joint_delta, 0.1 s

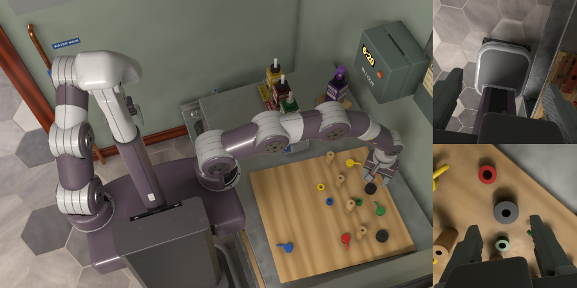R joints 97 71 7 59 0 43 -51, -7 -708 92, 0 0 -100, -72 -69 0, 57. L joints -22 34 10 109 0 27 22, 411 46 218, 0 0 -100, 0 -100 0, 94. Torso joints 820. Base. Camera -597 -76 1511, 54 -10 -84, -29 -95 -8

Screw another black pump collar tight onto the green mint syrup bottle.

R502524501483500492498500 B500500500
